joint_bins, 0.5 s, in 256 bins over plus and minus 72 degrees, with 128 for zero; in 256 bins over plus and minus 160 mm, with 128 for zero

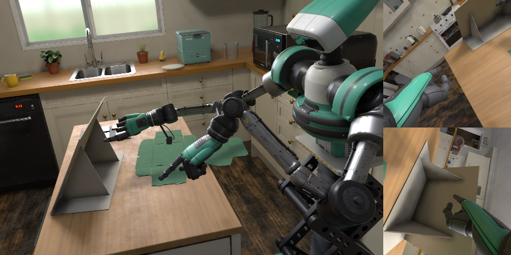R joints 48 40 -38 82 2 -28 -18, 737 -310 1013, 77 -55 -33, 63 76 19, 0, tips 38 83 86, 27 142 99, 5 40 64, -10 38 59, -25 37 55. L joints 52 37 -29 116 37 -102 39, 520 181 1045, 0 0 -100, -100 0 0, 0, tips 38 -83 86, 27 -142 99, 5 -41 64, -10 -38 58, -26 -36 55. Torso joints 274. Base. Camera 654 919 1516, -16 -91 -39, -98 20 -8

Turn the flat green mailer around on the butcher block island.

144 124 129 114 164 74 151 1 128 128 128 128 128 128 128 128 128 128 128 128 129 128 128 128 128 128 128 128 128 128 0 128 128 128 128 128 128 128 128 128 128 128 128 128 128 128 128 128 128 128
